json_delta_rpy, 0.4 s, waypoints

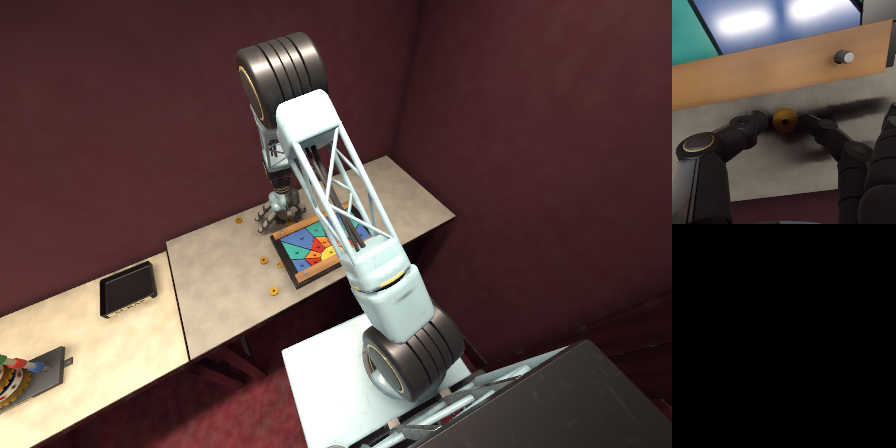R 709 83 874, 0 0 -100, 12 99 0, 34, tips 0 -31 176, 30 120 161, 0 26 178, -30 125 157. Base. Head -24 52. Camera 9 173 1704, 57 -25 -79, -40 -92 0

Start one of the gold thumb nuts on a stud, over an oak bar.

{"arm": {"position": {"x": -0.2, "y": 1.3, "z": -0.4}, "rotation": {"roll": 0.3, "pitch": 0.1, "yaw": -0.4}, "grip": 0.08, "thumb": {"thumb_x": 0.0, "thumb_y": 5.4, "thumb_z": 0.1}, "index": {"index_x": 0.0, "index_y": 5.7, "index_z": -5.2}, "middle": {"middle_x": 0.0, "middle_y": -7.0, "middle_z": 0.1}, "ring": {"ring_x": 0.0, "ring_y": -1.0, "ring_z": 0.3}}, "base": {"forward": 0.2, "left": 0.0, "turn_left": 0.0}}
